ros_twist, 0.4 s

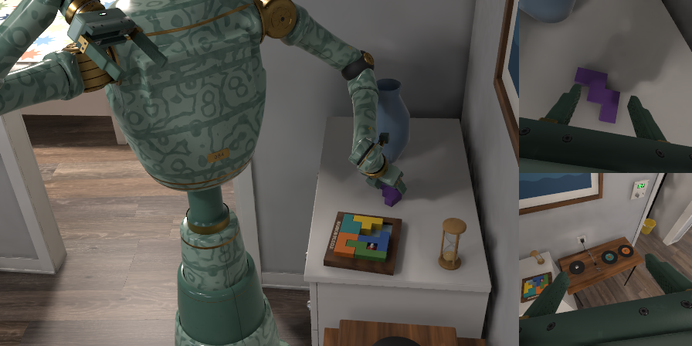R 379 -221 665, 77 34 -54, 52 -82 24, 110. L 252 463 52, -17 57 -80, 96 29 0, 68. Base. Camera 1376 -500 1118, -74 36 -57, 49 87 -7

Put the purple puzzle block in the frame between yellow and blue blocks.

right_twist: {linear: {x: 0.000, y: 0.000, z: 0.000}, angular: {x: 0.00, y: 0.00, z: 0.00}}
right_gripper: {position: 0.110}
left_twist: {linear: {x: -0.007, y: 0.020, z: -0.041}, angular: {x: 0.00, y: 0.00, z: 0.00}}
left_gripper: {position: 0.068}
cmd_vel: {linear: {x: 0.000, y: 0.000}, angular: {z: 0.000}}
